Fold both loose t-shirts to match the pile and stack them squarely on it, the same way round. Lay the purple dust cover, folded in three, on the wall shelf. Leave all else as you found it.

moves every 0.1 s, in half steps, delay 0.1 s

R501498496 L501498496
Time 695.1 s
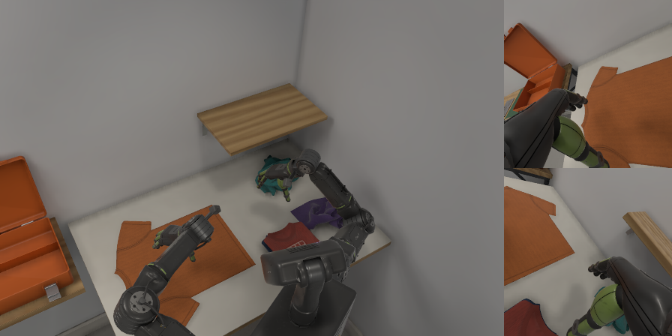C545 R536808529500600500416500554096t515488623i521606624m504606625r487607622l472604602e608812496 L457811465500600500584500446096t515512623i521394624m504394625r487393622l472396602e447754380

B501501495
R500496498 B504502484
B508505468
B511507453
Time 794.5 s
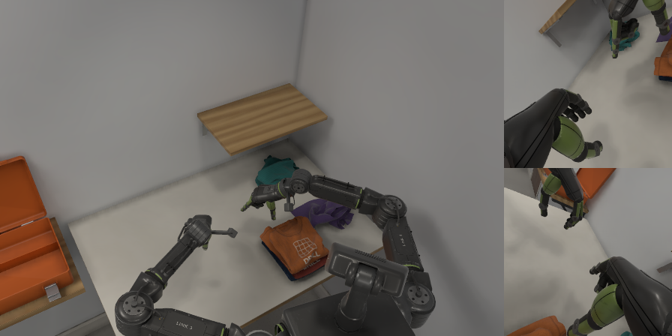C545 R524820514487599503403487522071t515489623i515605624m506544577r490540571l479537569e624781483 L477822484499600509504509400050t515486625i521421625m504420625r487421622l473418609e443773388

Rr500500498l500502495
Rl500501497 B503500502
Rr500500499 B513501509
B526503519
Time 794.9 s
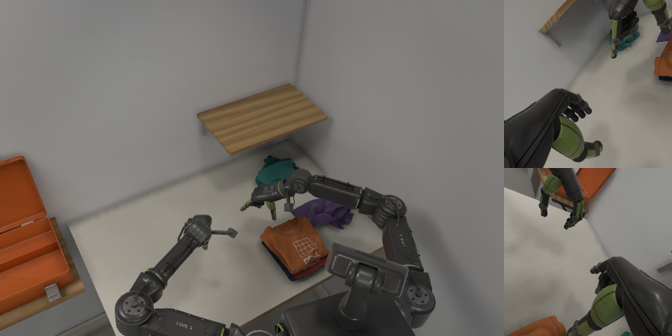C545 R523819514487599503403487521071t515488623i515605624m506543574r490540567l479540560e622781486 L477822484499600509505509401050t515486625i521421625m504420625r487421622l473418609e442773389

B537504527
B543505532
B545505533
B542505531
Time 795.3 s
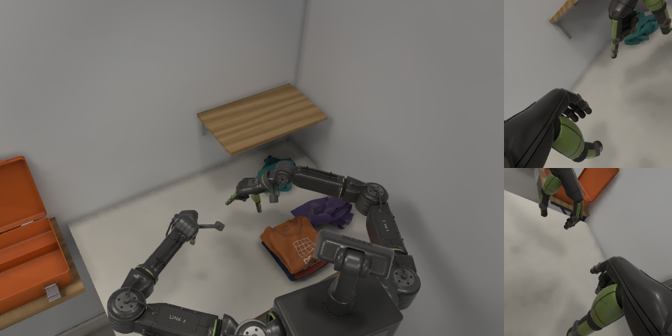C545 R507820523487599502402487514071t515488623i515605624m506543574r490540566l478540560e609781500 L463822490499600509512509401050t515486625i521421625m504420625r487421622l473418609e436773392

B533504524
B521502516
hold
hold
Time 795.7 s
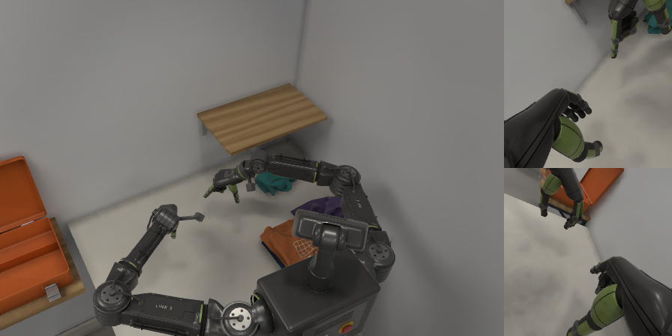C545 R488820532487599500401487506071t515488623i515605624m506543574r490540566l478540560e593780516 L447823495498600508519508402050t515486625i521421625m504420625r487421622l473418609e429772394

hold
R502498500
hold
hold
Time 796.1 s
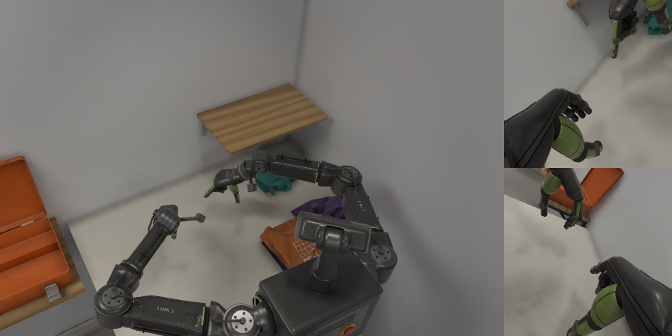C545 R490819530486599501401486507071t515488623i515605624m506543574r490540566l478540560e594780516 L449821494498600509519509402050t515486625i521421625m504420625r487421622l473418609e429773394

hold
hold
hold
hold
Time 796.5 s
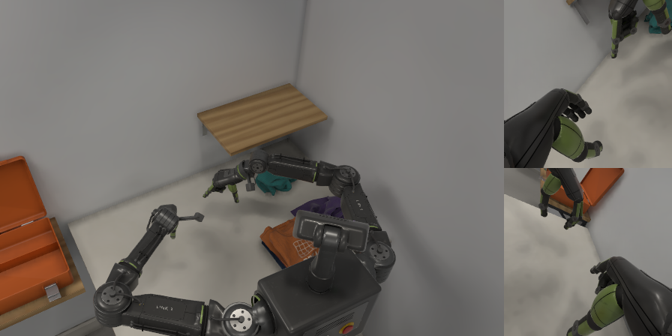C545 R490820531487599500401487507071t515488623i515605624m506543574r490540566l478540560e593781516 L448822495498600508519509402050t515486625i521421625m504420625r487421622l473418609e429773394

R508500502500508500500t500511502i500494502
R515504508501516502500t500516501i500489501
R522506509501524504500t500515501i500488501
R528508513501530504500t500510500i500489500
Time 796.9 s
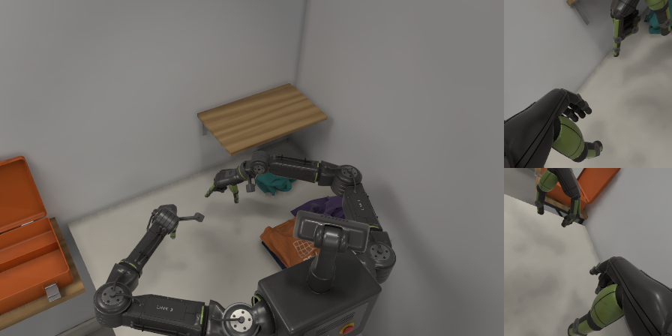C545 R491820532486599502402486512060t515497625i515600626m506543574r490540566l478540560e595780516 L448822495498600508519509402050t515486625i521421625m504420625r487421622l473418609e429773394

R532510514501532504500t500512500i500489500
R532510514503534505500t500512500i500488500
R531510515503534505500t500505500i500488500e529496500
R531510515501534504500t500503500i500495500e525494500
